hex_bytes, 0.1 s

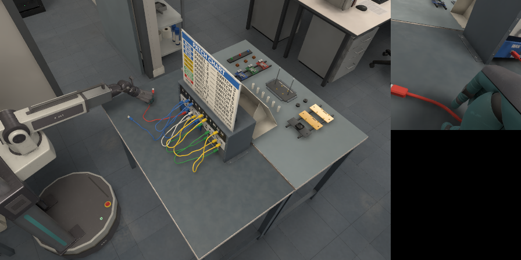R -302 1372 1261, 3 95 30, 99 1 -11, 9, tips 15 27 122, 15 67 123, 6 36 87, -9 31 78, -18 32 71. Base. Camera 1400, 0 80 59, 100 0 0

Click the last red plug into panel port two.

8307F879480081D800E6C800800800800800800800800800800800800800800800800800800
